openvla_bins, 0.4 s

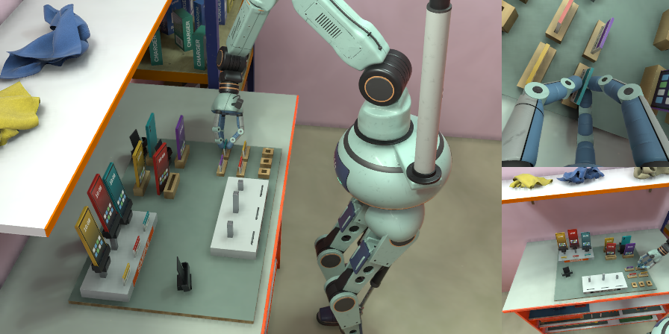R -78 -68 1956, -8 100 -1, -99 -8 11, 7, tips 0 -13 147, 10 6 147, -9 5 147. Base. Camera 1231, 0 -77 -63

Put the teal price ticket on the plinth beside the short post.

128 128 128 128 128 128 0 128 132 126 122 125 124 134 125 124 128 128 128
